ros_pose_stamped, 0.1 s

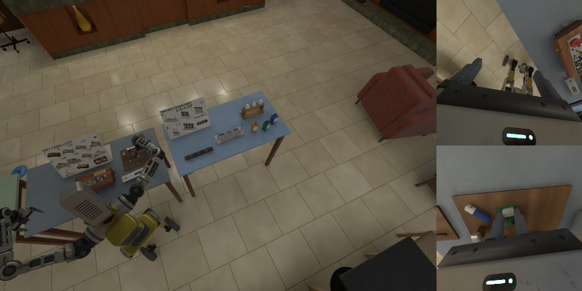R 414 -503 23, 0 0 -100, -93 36 0, 21. L 400 300 335, 0 0 -100, 20 -98 0, 110. Base. Camera -641 -262 1642, 30 -38 -87, -79 -61 -1
right_pose: {position: {x: 0.4141, y: -0.5035, z: 0.0230}, orientation: {x: 0.567, y: -0.824, z: 0.000, w: 0.001}}
right_gripper: {position: 0.0209}
left_pose: {position: {x: 0.3998, y: 0.2999, z: 0.3347}, orientation: {x: -0.995, y: -0.101, z: -0.002, w: 0.002}}
left_gripper: {position: 0.1100}
base: {forward: 0.0000, left: 0.0000, turn_left: 0.000}

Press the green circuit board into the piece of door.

right_pose: {position: {x: 0.4141, y: -0.5035, z: 0.0250}, orientation: {x: 0.567, y: -0.824, z: 0.001, w: 0.001}}
right_gripper: {position: 0.0002}
base: {forward: 0.0003, left: 0.0000, turn_left: 0.000}
